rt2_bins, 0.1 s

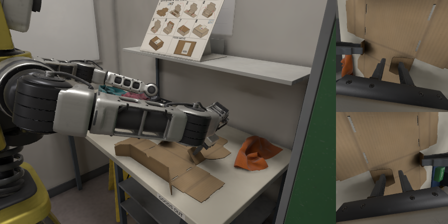R 563 -118 55, -3 50 -87, -4 87 50, 36. L 556 22 55, 2 -50 -87, -4 87 -50, 36. Base. Camera -51 -666 550, 61 69 -39, 75 -66 0

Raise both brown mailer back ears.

0 128 131 124 128 128 128 173 128 125 124 128 128 128 173 128 128 128
